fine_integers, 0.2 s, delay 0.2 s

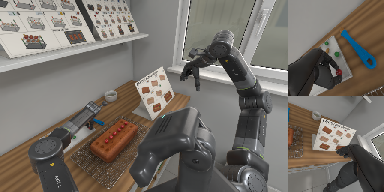R 423 -278 388, 0 0 -100, 100 0 0, 96, tips 15 -12 123, 21 106 124, 4 106 125, -13 107 122, -28 104 102. L 701 230 37, 0 0 -100, -81 -58 0, 7, tips 15 -30 124, 16 -59 126, 6 -44 68, -10 -40 60, -21 -39 54. Base. Camera -51 145 679, 79 -32 -52, -37 -93 0
42291,-27770,38847,-22225,-22185,-2,9600,1494,-1204,12306,2111,10565,12424,395,10632,12533,-1254,10668,12163,-2814,10436,10223,70090,23013,3699,-27948,14329,68,672,1466,-2971,12412,1583,-5914,12555,622,-4373,6782,-971,-3978,6000,-2113,-3943,5443,0,0,0

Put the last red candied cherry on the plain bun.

42142,-27796,38900,-22235,-22197,-18,9600,1492,-1200,12307,2112,10562,12425,393,10631,12533,-1256,10666,12164,-2816,10434,10224,67830,22442,12292,-27931,14323,52,0,1527,-3216,12366,1569,-5697,12470,626,-4375,6847,-964,-4080,6051,-2115,-4044,5409,6,-17,-1
